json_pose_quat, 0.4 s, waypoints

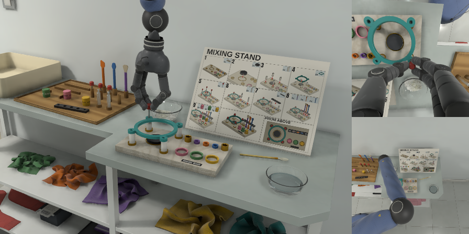R 760 -322 121, -2 6 -100, -34 94 6, 4, tips 0 -14 176, 15 11 178, -15 14 178. Base. Camera 133 -1138 518, 62 68 -40, 75 -66 3
{"arm": {"position": [0.760, -0.322, 0.121], "rotation": [0.006, 0.173, -0.984, -0.030], "gripper": 0.004, "thumb": [0.000, -0.014, 0.176], "index": [0.015, 0.011, 0.178], "middle": [-0.015, 0.014, 0.178]}, "base": [0.000, 0.000, 0.000]}

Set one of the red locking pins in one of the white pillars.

{"arm": {"position": [0.761, -0.323, 0.116], "rotation": [0.006, 0.173, -0.985, -0.030], "gripper": 0.003, "thumb": [0.000, -0.015, 0.176], "index": [0.015, 0.012, 0.178], "middle": [-0.015, 0.015, 0.178]}}
